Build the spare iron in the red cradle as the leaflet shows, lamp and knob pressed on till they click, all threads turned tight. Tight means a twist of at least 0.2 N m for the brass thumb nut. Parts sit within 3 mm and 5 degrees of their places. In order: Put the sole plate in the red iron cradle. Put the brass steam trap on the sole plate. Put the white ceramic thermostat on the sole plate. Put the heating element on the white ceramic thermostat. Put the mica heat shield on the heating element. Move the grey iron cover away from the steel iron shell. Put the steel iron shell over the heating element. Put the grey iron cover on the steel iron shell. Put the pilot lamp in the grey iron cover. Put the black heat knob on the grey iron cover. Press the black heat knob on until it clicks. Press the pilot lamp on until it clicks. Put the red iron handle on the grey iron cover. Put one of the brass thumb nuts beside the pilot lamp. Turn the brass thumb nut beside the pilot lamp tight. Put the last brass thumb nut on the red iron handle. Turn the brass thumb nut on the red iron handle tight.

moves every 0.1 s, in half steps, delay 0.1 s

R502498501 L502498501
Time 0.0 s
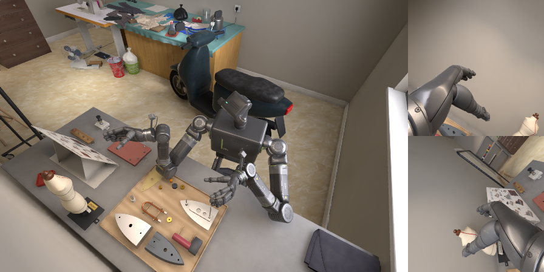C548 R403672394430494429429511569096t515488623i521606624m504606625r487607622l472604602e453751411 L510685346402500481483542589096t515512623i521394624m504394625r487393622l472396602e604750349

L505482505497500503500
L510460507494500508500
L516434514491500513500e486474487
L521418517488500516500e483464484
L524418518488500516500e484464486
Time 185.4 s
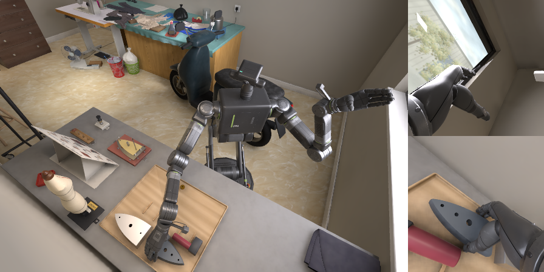C548 R457768312500600500448500415090t515497624i521603625m504601625r488601621l472602603e471729411 L649607392475456414419559493096t515512623i521394624m504394625r487393622l472396602e667717422

Rt500506500i500496500m500495500r500495500l500502499
Rt499500500i500495500m499500500r500500501l500504498
Rt499500500i500495500m500501500
Ri500495500
Rt500511501i500499501m500498500r500501500l500499500
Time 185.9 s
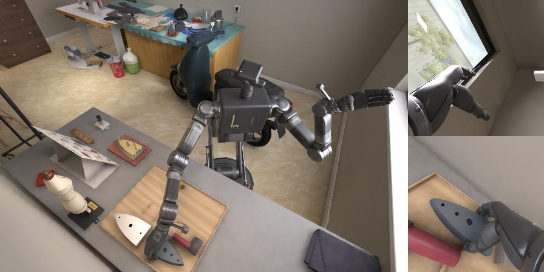C548 R457768312500600500448500415084t515498624i521596625m504598625r487598622l472605602e471729411 L649607392475456414419559493096t515512623i521394624m504394625r487393622l472396602e667717422

Rt501523500i500494501m500495500r500500499l500498501
Rt502533498i500487501m500492500r500498500l500499501
Rt502532498i500483501m500490500r500496500l500502499
Ri499481501m500488500r500494501l500501499
Rt501530497l501500500
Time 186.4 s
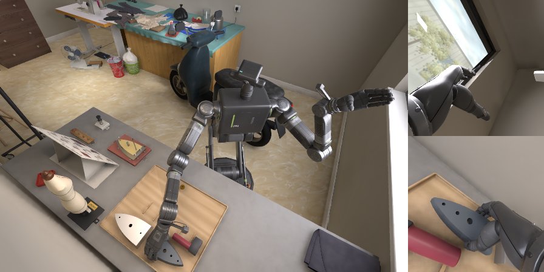C548 R457768312500600500448500415080t516503624i521597625m504599625r487600622l472605602e471729411 L649607392475456414419559493096t515512623i521394624m504394625r487393622l472396602e667717422

hold
Rt500531497i500482501m501489500l500501500
R502496501l500499501
R502490501
R501482502
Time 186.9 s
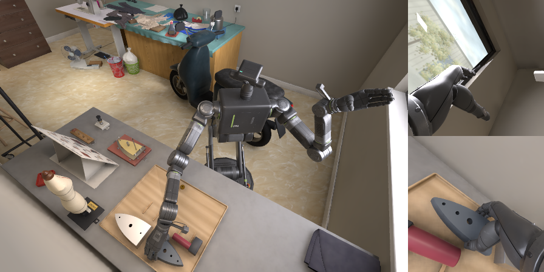C548 R457768312501600500448501415080t516503624i521596625m504598625r487599622l472605602e471729411 L649607392475456414419559493096t515512623i521394624m504394625r487393622l472396602e667717422

R501472502
R501464502
R501456502
R501452502
R501454502
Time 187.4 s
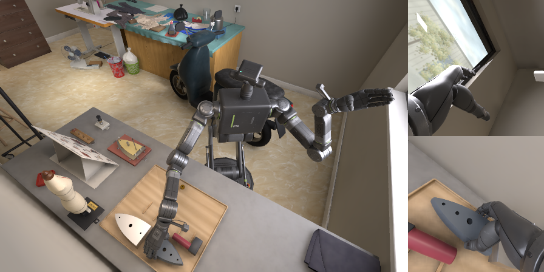C548 R457761312500600500448500415080t516503624i521596625m504598625r487599622l472604602e470728410 L649607392475456414419559493096t515512623i521394624m504394625r487393622l472396602e667717422

R501460502
R499474502
hold
R501496502
hold
hold
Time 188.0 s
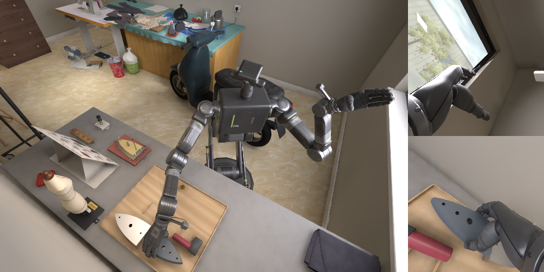C548 R457755312500600500448500415080t516503624i521596625m504598625r487599622l472604602e470725409 L649607392475456414419559493096t515512623i521394624m504394625r487393622l472396602e667717422

R507496509500490500500t499531497r501495501
R515496515500480500500
R519498524498468501500
R524496526498462501500
R525496528500458500500
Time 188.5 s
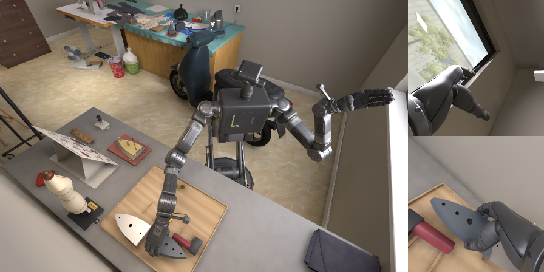C548 R460755314500600500462500408080t516503624i521596625m504598625r488599622l472604602e467727412 L649607392475456414419559493096t515512623i521394624m504394625r487393622l472396602e667717422

R528496525500456500500
R526496526500456500500
R529496527500458500500e477504521
R527496528500458500500
R527496528499458498500
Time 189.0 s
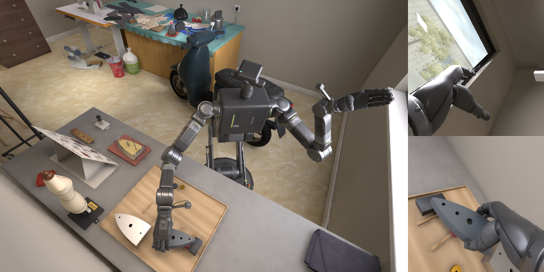C548 R466754321500600500497500400080t516503624i521596625m504598625r488599622l472604602e462730418 L649607392475456414419559493096t515512623i521394624m504394625r487393622l472396602e667717422

R527498528499458498500
R526496526500458500500
R527496528502458499500
R527496528502456499500
R527496528500458500500
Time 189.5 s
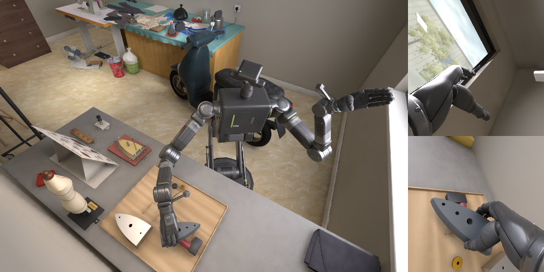C548 R473755327500600500533500406080t516503624i521596625m504598625r488599622l472604602e458731422 L649607392475456414419559493096t515512623i521394624m504394625r487393622l472396602e667717422

R526496526500458500500
R526496526499458498500
R527496528499458498500
R529496527500458500500
R529496527500458500500
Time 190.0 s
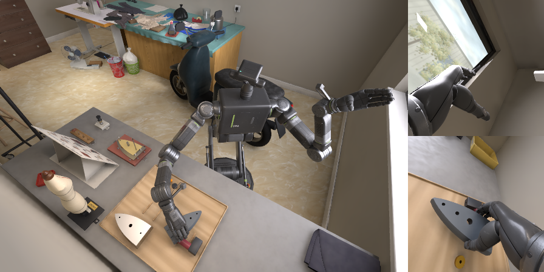C548 R479755333500600500564500424080t516503624i521596625m504598625r488599622l472604602e457731422 L649607392475456414419559493096t515512623i521394624m504394625r487393622l472396602e667717422

R529496527500456500500
R527498528500456500500
R526500526500458500500
R526502526502458499500
R527502528502458499500
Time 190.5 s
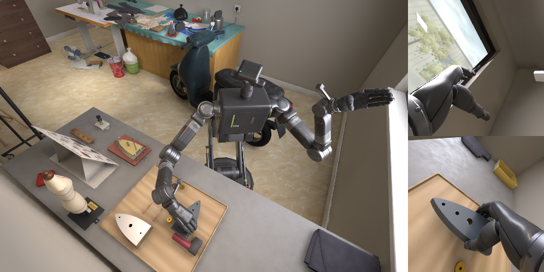C548 R485755339500600500588500452080t516503624i521596625m504598625r488599622l472604602e458730421 L649607392475456414419559493096t515512623i521394624m504394625r487393622l472396602e667717422

R527504528500458500500
R527508528500458500500
R527510528500458500500
R527510528500458500500
R526512526500458500500
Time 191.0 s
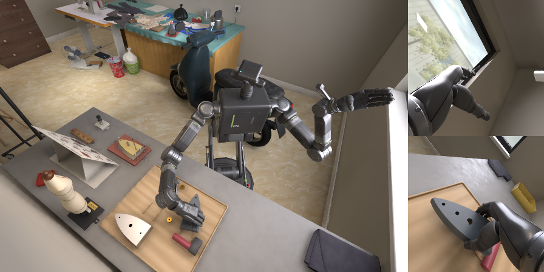C548 R492757346500600500599500486080t516503624i521596625m504598625r488599622l472604602e461730418 L649607392475456414419559493096t515512623i521394624m504394625r487393622l472396602e667717422

R528512525500458500500
R526514526500458500500
R524518524500464500500e508496491
R518524520502470499500e501494496
R510528512e499496498
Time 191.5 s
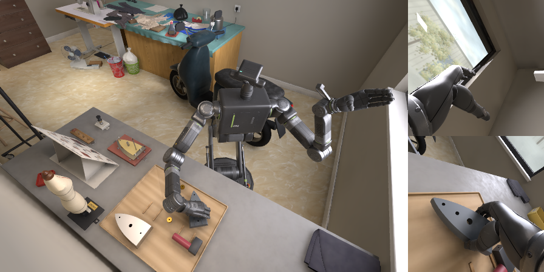C548 R498762352500600500598500520080t516503624i521596625m504598625r488599622l472604602e464731416 L649607392475456414419559493096t515512623i521394624m504394625r487393622l472396602e667717422

R504528507500494500500
R501516504
hold
R500496500500500500500
hold
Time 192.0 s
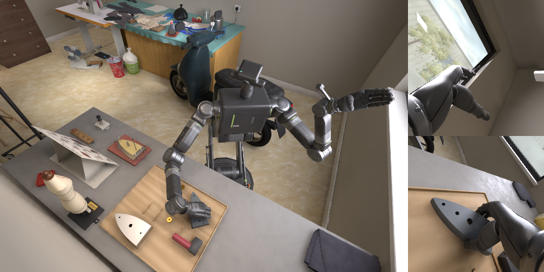C548 R499767353500600500597500525080t516503624i521596625m504598625r488599622l472604602e464731417 L649607392475456414419559493096t515512623i521394624m504394625r487393622l472396602e667717422

hold
hold
R501500502
R501504502
R501506502
hold
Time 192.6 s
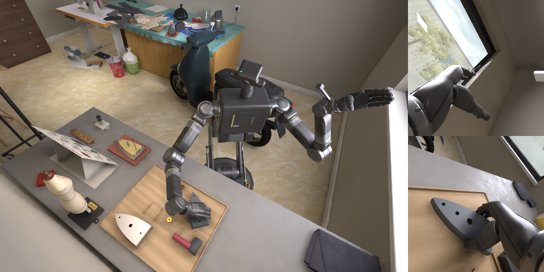C548 R499768353500600501597500525080t516503624i521596625m504598625r488599622l472604602e464731416 L649607392475456414419559493096t515512623i521394624m504394625r487393622l472396602e667717422

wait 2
R501500502t500523499i499486501m501492500r500496500
Rt500508500i500495500m500497500r500499500
Rt500499500i500501500m500501500r500501500
Rt500499500i500502500m500502500r500502500l500502499
R501500502t500499500i500502500m500502500r500502500l500503498
Rt500499500i500502500m500502500r500503500l500503498
Rt500494500i500505500m500505500r500506500l500505497
